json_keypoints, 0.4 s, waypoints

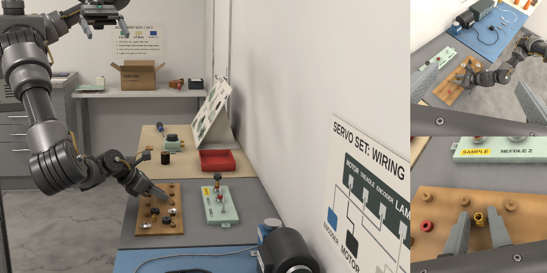R 434 -297 825, 79 6 -62, 8 -100 0, 26. L 320 -107 1310, 16 -80 -58, -98 -20 0, 110. Camera 112 -1526 1389, 34 90 -28, 94 -35 1
{"right": {"points": [339.8, -304.5, 899.4, 432.2, -273.8, 825.5, 435.9, -319.6, 825.5]}, "left": {"points": [301.2, -10.7, 1379.9, 256.5, -119.5, 1310.6, 384.0, -94.0, 1310.4]}}

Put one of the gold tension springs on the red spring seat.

{"right": {"points": [339.7, -303.9, 899.4, 433.4, -282.1, 826.0, 435.5, -312.0, 826.0]}, "left": {"points": [301.7, -11.0, 1379.2, 257.0, -119.7, 1310.0, 384.5, -94.2, 1309.7]}}
